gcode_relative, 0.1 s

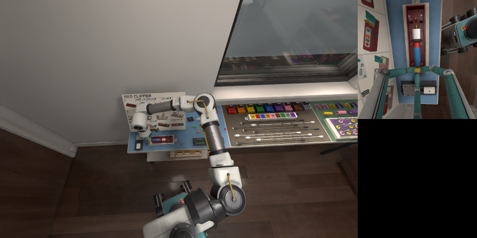R 539 19 40, 5 -2 -100, -62 78 -5, 13, tips 0 -14 200, 13 7 199, -9 5 198. Base. Head -22 60. Camera 100 -30 1012, 46 -19 -87, -38 -92 0

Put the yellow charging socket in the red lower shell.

G91 G1 X0.3 Y0.7 Z-1.4 A0.0 B0.0 C0.0 S0.0
